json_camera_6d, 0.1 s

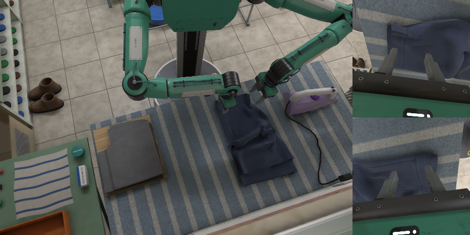R 216 -56 1220, 1 39 92, -29 -88 37, 55. L 377 -102 1235, -24 45 86, 30 88 -37, 55. Base. Camera 2037, -1 -38 -93
{"right": {"position": [0.216, -0.056, 1.220], "rotation": [-0.958, 0.266, -0.106, -0.286, -0.883, 0.373], "gripper": 0.055}, "left": {"position": [0.377, -0.102, 1.235], "rotation": [0.922, -0.171, 0.346, 0.302, 0.879, -0.370], "gripper": 0.055}, "base": [0.000, 0.000, 0.000]}

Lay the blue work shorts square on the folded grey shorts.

{"right": {"position": [0.204, -0.086, 1.243], "rotation": [-0.958, 0.267, -0.106, -0.287, -0.885, 0.366], "gripper": 0.055}, "left": {"position": [0.356, -0.128, 1.258], "rotation": [0.913, -0.144, 0.382, 0.294, 0.882, -0.368], "gripper": 0.055}, "base": [0.000, 0.000, 0.000]}
